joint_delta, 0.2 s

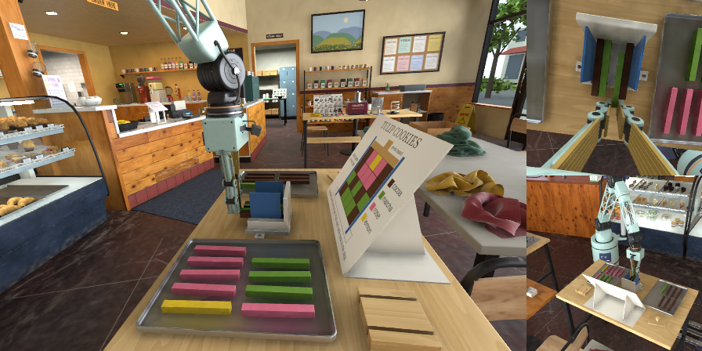R joints -23 33 112 0 35 57, 675 267 60, 0 0 -100, -56 -83 0, 12. Torso joints 58. Base. Camera 489 -356 367, 38 86 -33, 90 -42 -5

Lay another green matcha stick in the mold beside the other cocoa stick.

R501502503499494500498 B500500500
